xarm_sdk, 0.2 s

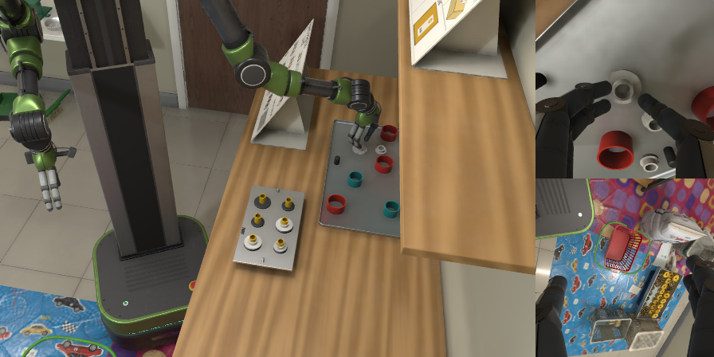R 173 -220 934, 34 0 -94, 94 0 34, 126, tips 0 -75 146, 12 74 147, -12 74 147. L 140 756 865, 0 0 -100, -37 93 0, 29, tips 0 23 145, 12 -22 146, -12 -22 147. Base. Camera 1271 18 2012, -66 23 -72, 31 95 3
right.set_servo_cartesian([173.1, -219.9, 933.6, 159.9, 0.1, 90.0])
right.set_gripper_position(850)
right.move_thumb(0.0, -74.9, 145.6)
right.move_index(11.5, 73.7, 146.7)
right.move_middle(-11.5, 73.7, 146.7)
left.set_servo_cartesian([139.7, 755.7, 865.2, -179.9, -0.2, -158.2])
left.set_gripper_position(194)
left.move_thumb(0.0, 23.5, 145.4)
left.move_index(11.5, -22.4, 146.4)
left.move_middle(-11.5, -22.5, 146.9)
base.move(0.0, 0.0, 0.0)

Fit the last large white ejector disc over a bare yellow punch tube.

right.set_servo_cartesian([173.2, -219.9, 933.6, 159.9, 0.1, 90.0])
right.move_index(11.5, 73.6, 146.8)
right.move_middle(-11.5, 73.6, 146.8)
left.set_servo_cartesian([139.7, 755.3, 847.6, -179.9, -0.2, -158.2])
left.set_gripper_position(196)
left.move_thumb(0.0, 23.4, 145.5)
left.move_index(11.5, -22.0, 146.3)
left.move_middle(-11.5, -22.4, 147.0)
base.move(0.1, 0.2, 0.0)
